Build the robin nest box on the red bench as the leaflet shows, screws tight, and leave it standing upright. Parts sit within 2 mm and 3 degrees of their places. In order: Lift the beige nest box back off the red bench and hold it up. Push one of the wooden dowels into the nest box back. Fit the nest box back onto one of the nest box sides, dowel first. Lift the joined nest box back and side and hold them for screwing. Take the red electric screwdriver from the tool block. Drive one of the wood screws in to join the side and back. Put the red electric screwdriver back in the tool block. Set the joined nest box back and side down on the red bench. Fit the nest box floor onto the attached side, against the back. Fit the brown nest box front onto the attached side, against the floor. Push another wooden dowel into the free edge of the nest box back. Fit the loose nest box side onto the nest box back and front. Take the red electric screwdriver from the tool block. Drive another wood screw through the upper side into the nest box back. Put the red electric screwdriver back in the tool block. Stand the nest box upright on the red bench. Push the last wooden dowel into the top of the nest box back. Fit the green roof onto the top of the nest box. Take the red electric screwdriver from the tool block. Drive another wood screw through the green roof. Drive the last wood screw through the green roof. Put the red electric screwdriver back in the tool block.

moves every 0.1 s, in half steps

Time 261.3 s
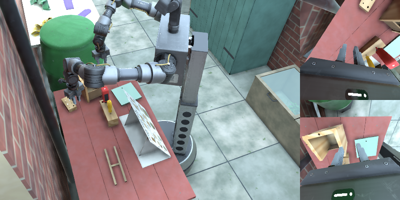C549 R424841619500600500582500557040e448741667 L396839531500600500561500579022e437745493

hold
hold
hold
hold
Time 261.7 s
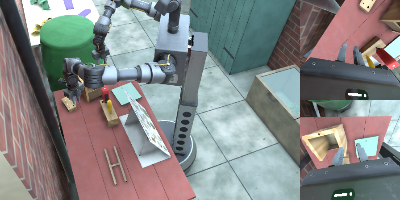C549 R424841619500600500582500557040e448741667 L395839531500600500561500579022e437745493

R502500499
hold
hold
hold
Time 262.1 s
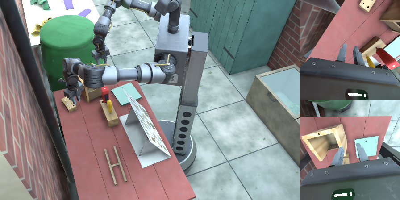C549 R424841619500600500582500557040e448741667 L395839531500600500561500579022e437745493

hold
B500500495
B500500482
R501500502 L499500503 B500500464
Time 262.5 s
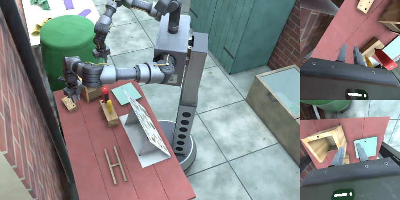C549 R425841622500600500584500554040e450741669 L393839536500600500564500577022e435745495

R501502506 B500500450
L500498509 B500500442
R502500508 L502498508 B500500439
B500500442
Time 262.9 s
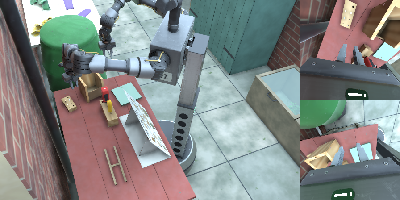C549 R433841645500600500593500538040e464741685 L386839566500600500577500564022e421745516

B500500453
R501498494 B500500469
L498500494 B500500487
R497500493 L498500491
